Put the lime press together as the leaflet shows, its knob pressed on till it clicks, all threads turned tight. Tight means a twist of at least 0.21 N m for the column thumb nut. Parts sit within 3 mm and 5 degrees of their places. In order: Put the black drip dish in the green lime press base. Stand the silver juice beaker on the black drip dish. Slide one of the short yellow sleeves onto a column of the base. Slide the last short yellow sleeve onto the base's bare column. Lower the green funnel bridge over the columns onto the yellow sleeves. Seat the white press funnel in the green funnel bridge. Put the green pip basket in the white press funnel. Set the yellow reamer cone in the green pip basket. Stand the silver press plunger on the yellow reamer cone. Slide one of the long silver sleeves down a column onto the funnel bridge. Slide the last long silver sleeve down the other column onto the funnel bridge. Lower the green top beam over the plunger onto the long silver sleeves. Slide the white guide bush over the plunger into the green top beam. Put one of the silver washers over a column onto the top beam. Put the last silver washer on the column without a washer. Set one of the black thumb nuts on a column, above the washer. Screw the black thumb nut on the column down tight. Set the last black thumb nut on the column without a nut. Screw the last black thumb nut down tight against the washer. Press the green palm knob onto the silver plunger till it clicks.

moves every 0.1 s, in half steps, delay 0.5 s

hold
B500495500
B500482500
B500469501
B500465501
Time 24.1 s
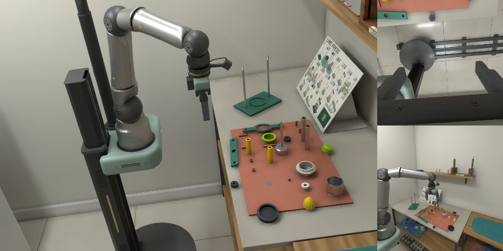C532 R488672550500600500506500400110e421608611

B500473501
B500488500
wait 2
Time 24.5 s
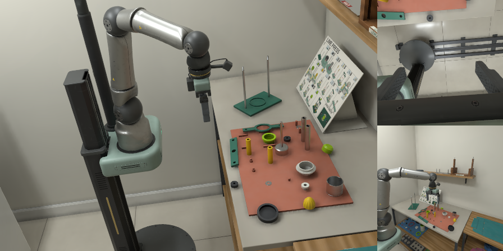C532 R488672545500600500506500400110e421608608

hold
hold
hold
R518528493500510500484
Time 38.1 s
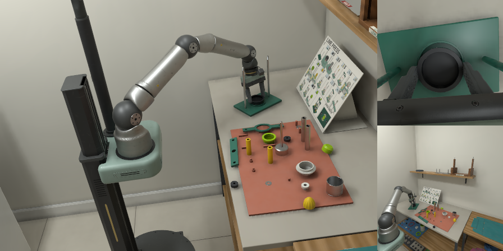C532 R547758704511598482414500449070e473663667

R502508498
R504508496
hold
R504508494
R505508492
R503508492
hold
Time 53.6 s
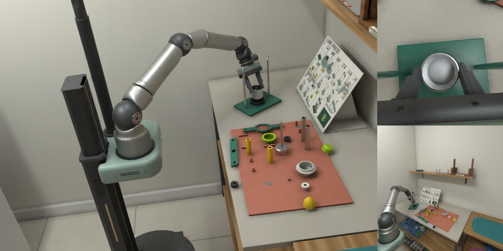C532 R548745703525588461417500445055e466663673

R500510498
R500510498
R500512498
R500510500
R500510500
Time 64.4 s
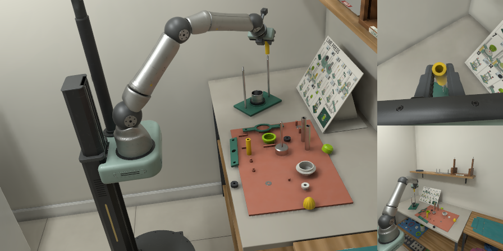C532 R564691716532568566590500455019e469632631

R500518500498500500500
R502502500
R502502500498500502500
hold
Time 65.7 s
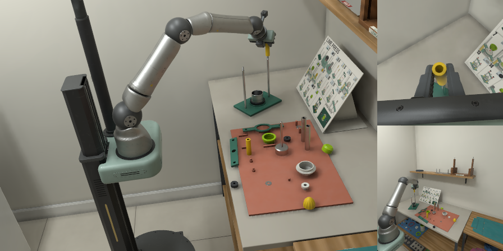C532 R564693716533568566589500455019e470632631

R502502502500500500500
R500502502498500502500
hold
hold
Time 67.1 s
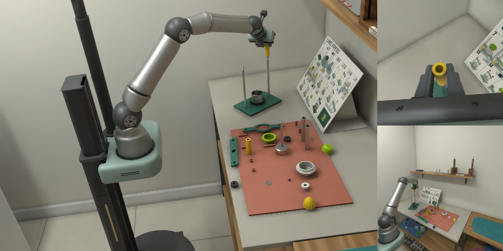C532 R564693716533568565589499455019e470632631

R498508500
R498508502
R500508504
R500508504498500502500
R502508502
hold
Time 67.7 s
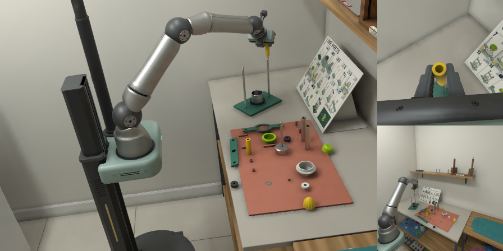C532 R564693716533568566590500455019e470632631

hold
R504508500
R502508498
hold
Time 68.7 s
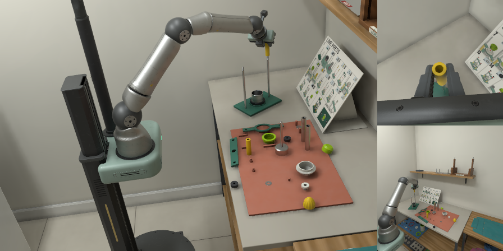C532 R564693716533568565590500455019e470632631

hold
R500500504
R500502502
R500506502500500500500
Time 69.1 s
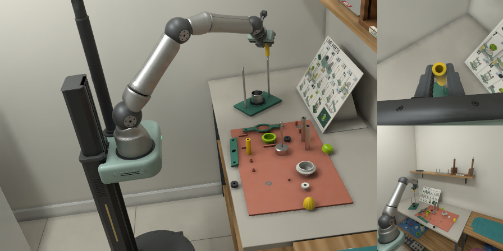C532 R564693716533568565589499455019e470632631

R500508500
R500508500
R500508500500500500500
R500508500
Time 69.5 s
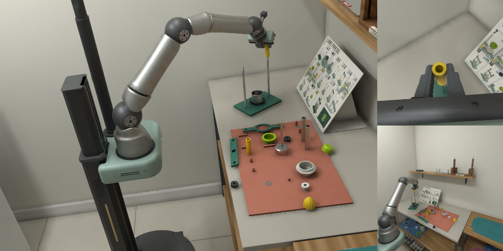C532 R564694716533569564589499455019e470632631

R500508500498500500500
R500508500
R500508500
R500508500
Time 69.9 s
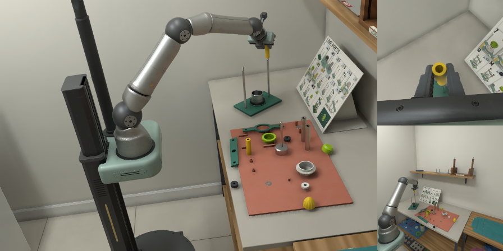C532 R564696716533569564589499455019e470632632

R500510500
R500508500
R500506500
R500506502
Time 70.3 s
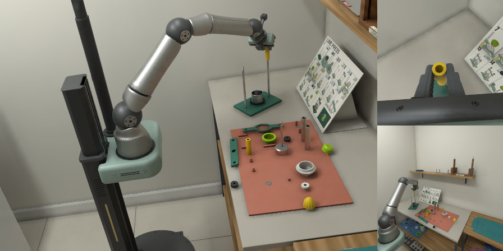C532 R564698716533570564589499455019e470633632

R500508502
R498508500
R500508500
R500508500500500500500
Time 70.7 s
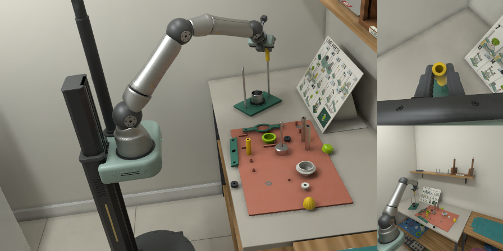C532 R564699716533570563589498455019e471633632

R500510502
R500510500
R498508500498500500500
R500508500
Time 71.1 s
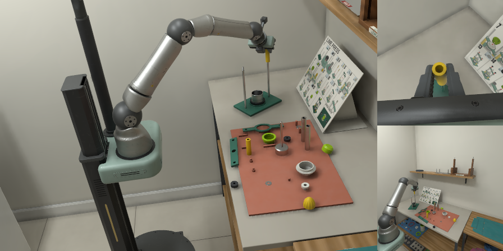C532 R564701716533570563589498455019e471634632

R500508500
R500510500
R500508500
R500508500
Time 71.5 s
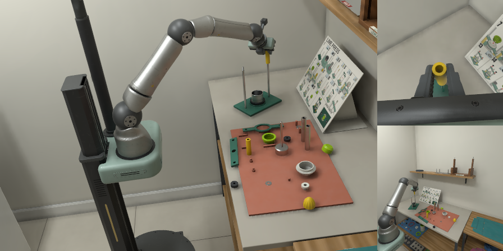C532 R564703716533570563589498455019e472634632

R500508500
R500508500
R500508500
R500508500
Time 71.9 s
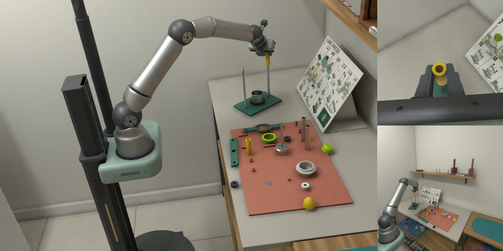C532 R564705716533571563589498455019e472635632

R500510500
R500508500
R500506502
R500506502
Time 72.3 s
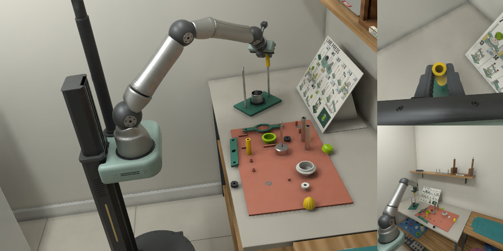C532 R564706716533570563589498455019e473635632

R500506500
R500506500500500502500
R500506502
R498504502
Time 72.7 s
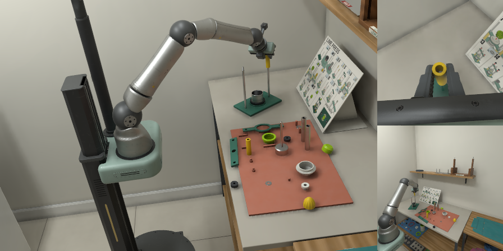C532 R564708716533570563589498455019e474636632

R498504502502500500500
R498506500
R500508500
R500508502
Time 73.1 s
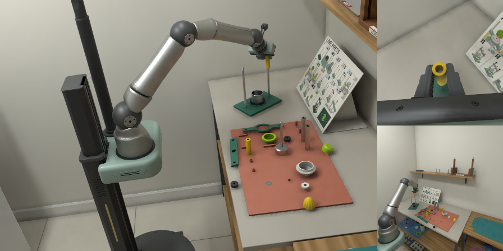C532 R564709715533570563589499455019e474636632

R500508502
R500506500
R500508500
R500508500
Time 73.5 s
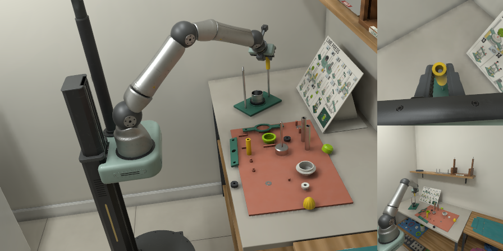C532 R564710715533570563589499455019e474636631

R500508500498502500500
R500508500
hold
R500504500500500500500
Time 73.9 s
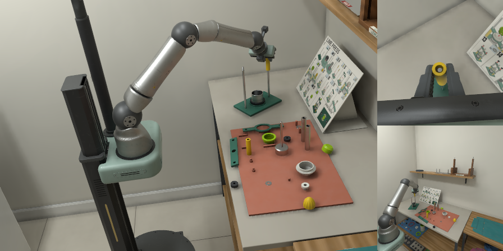C532 R564712715533570563589499455019e475637631

hold
R500500500502500500500
hold
hold
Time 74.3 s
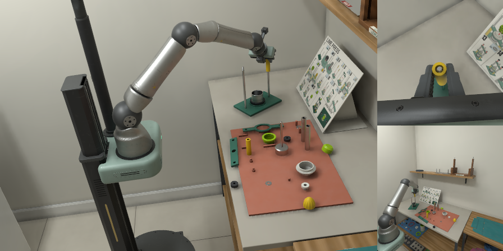C532 R564713715533570563589499454019e475637631

hold
hold
hold
R500500500500500502500
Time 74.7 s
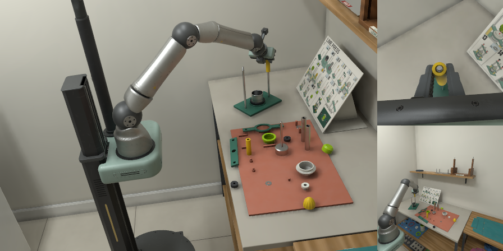C532 R564713715533570564589500454019e476637631

hold
hold
hold
hold
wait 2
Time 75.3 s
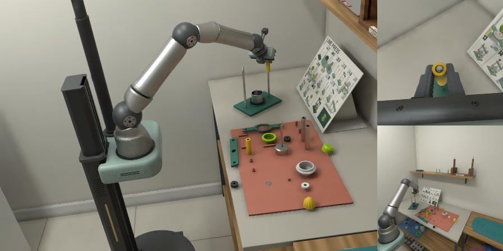C532 R564713715533570564589500454019e476637630

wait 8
R500526500
R500554500
R500574500
R500578500
R500584500
R500582500502500498500
R500576500
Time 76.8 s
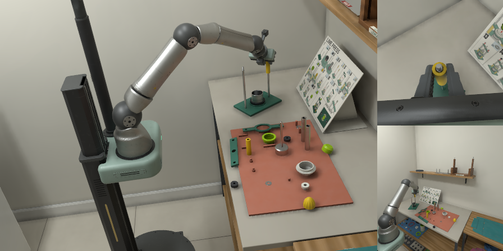C532 R564717715533570564589500454019e477638630

R500568498
R500548498
R500530500
R500514500
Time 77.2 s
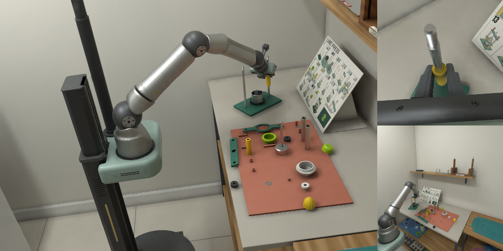C532 R564735715533569564589500454019e484646629

hold
hold
R500500500500500500523
hold
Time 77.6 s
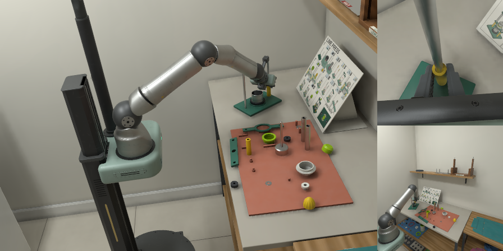C532 R564748715533569565589500454019e491655625

hold
hold
R493492488
R484476471
R485466455500498500500
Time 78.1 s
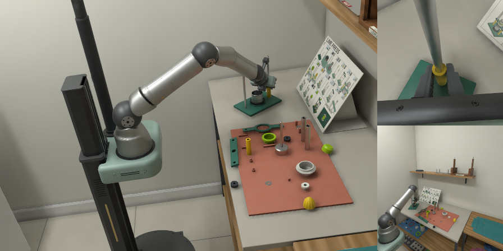C532 R564749715534569565589500454020e492656625

R494470448
R511474433
R526470412498496502500e489476453
R529468394498494502500e486476447
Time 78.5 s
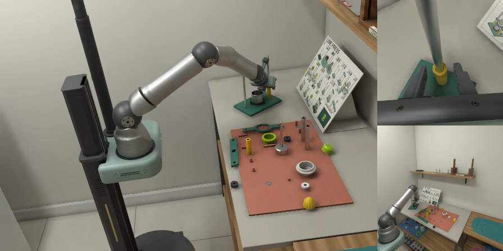C532 R563748714534569565589500454042e491656624

R520470388498494500500
R502476384496494500500
R480478383496492502500
R460480382498492502500
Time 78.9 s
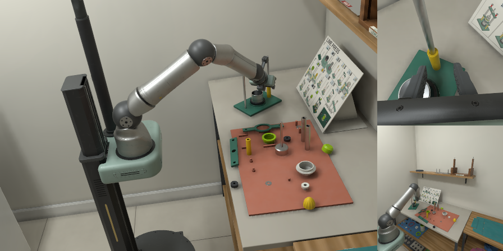C532 R562741703533569565589500454042e489649614

R450484385498492502500
R442486390496492502500
R435488394496490502500
R431490394496490500500e439464452
